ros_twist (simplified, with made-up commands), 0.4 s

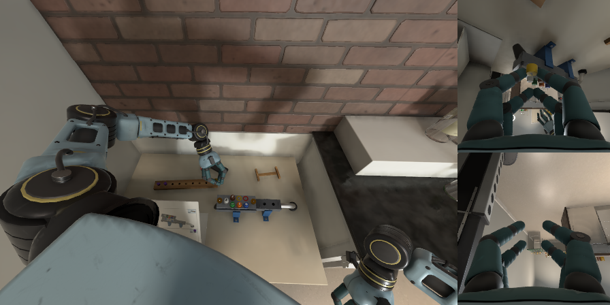R 191 -267 1063, -61 -20 -76, 31 -95 0, 26, tips 18 -21 131, 19 21 131, -19 20 131, -19 -21 131. L 368 237 1001, -28 -57 -78, 90 -44 0, 11, tips 18 11 131, 19 -17 131, -19 -7 130, -19 5 131. Base. Camera 117 38 1616, 52 30 -80, 50 -86 0

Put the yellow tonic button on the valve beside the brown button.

right_twist: {linear: {x: 0.000, y: -0.001, z: 0.000}, angular: {x: 0.00, y: 0.00, z: 0.00}}
right_gripper: {position: 0.026}
right_thumb: {thumb_x: 0.000, thumb_y: 0.000, thumb_z: 0.000}
right_index: {index_x: 0.000, index_y: 0.000, index_z: 0.000}
right_middle: {middle_x: 0.000, middle_y: 0.000, middle_z: 0.000}
right_ring: {ring_x: 0.000, ring_y: 0.000, ring_z: 0.000}
left_twist: {linear: {x: 0.025, y: -0.101, z: 0.002}, angular: {x: -0.01, y: 0.01, z: -1.43}}
left_gripper: {position: 0.000}
left_thumb: {thumb_x: 0.000, thumb_y: 0.000, thumb_z: -0.001}
left_index: {index_x: 0.000, index_y: 0.001, index_z: 0.000}
left_middle: {middle_x: 0.000, middle_y: 0.000, middle_z: -0.001}
left_ring: {ring_x: 0.000, ring_y: 0.000, ring_z: 0.000}
cmd_vel: {linear: {x: 0.000, y: 0.000}, angular: {z: 0.000}}
